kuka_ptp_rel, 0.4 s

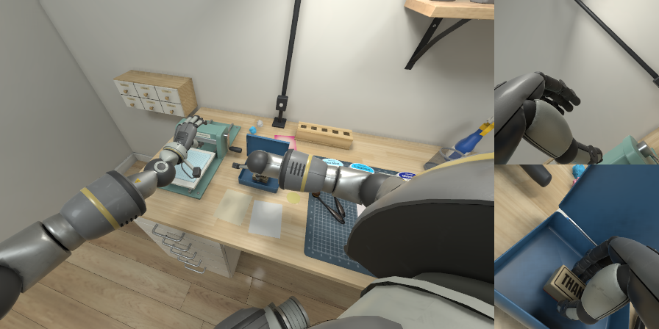R joints 43 45 -50 97 13 -82 88, 590 -300 763, 0 0 -100, 71 -70 0, 26, tips 13 18 104, 17 57 105, 3 57 105, -10 56 102, -23 54 91. L joints 72 19 -81 82 -58 -20 119, 698 -131 962, 59 -59 -56, -40 40 -83, 56, tips 13 -5 105, 17 -74 105, 4 -74 105, -10 -74 102, -23 -76 92. Torso joints 224. Camera 202 -37 1323, 61 -32 -73, -47 -88 0

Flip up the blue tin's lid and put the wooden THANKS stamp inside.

R: GRIP(32.1)
R: SET_thumb({thumb_x 0.2, thumb_y -5.7, thumb_z 0.2})
R: SET_index({index_x 0.0, index_y 5.8, index_z 0.1})
R: SET_middle({middle_x -0.1, middle_y 5.6, middle_z 0.1})
R: SET_ring({ring_x -0.1, ring_y 5.4, ring_z 0.0})
R: SET_little({little_x 0.0, little_y 3.9, little_z 0.0})
L: PTP_REL {A1 -0.09, A2 -0.01, A3 0.12, A4 -0.09, A5 -0.23, A6 0.12, A7 0.13}
L: GRIP(56.7)
